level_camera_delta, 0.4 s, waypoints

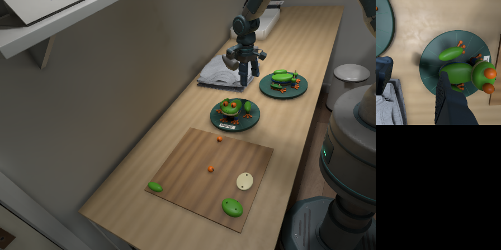R 140 600 900, -6 100 -6, -73 -9 -67, 69. Base. Camera 748, -12 66 74, 98 18 0

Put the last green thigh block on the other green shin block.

R405500394499447501500 B500500500
